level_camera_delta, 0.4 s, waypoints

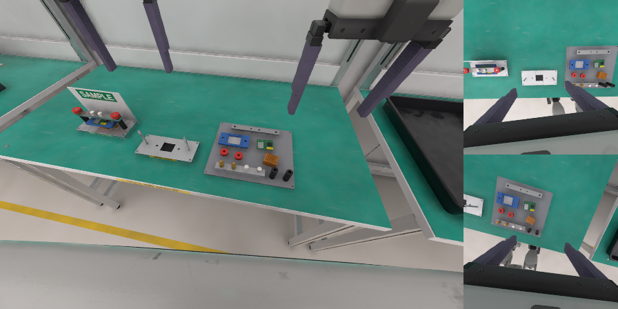R 189 190 252, 0 100 0, 100 0 -6, 128. L -216 168 380, 0 100 0, 100 0 -6, 128. Base. Camera 443, 0 81 59, 100 0 0

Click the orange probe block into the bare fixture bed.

R502500499500500500500 L502499500500500500500 B480502388
